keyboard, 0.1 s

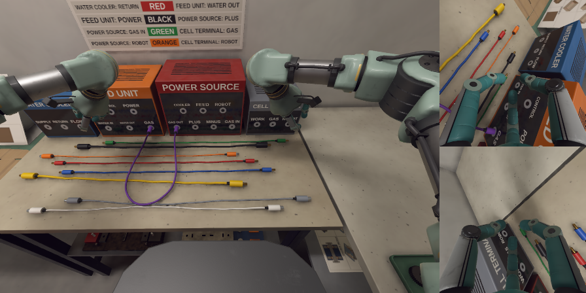R 247 360 482, 61 77 19, -74 64 -22, 29, tips 0 -23 147, 19 11 147, -20 11 147. L -435 353 481, -62 76 20, -72 -65 24, 30, tips 0 23 147, 20 -12 147, -20 -12 146. Base. Head 0 45. Camera 527, -1 71 71, 100 1 0

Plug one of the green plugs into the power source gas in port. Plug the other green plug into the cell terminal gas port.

R> a4 r1 L> a4 f2 x1 B 0 1 0.0
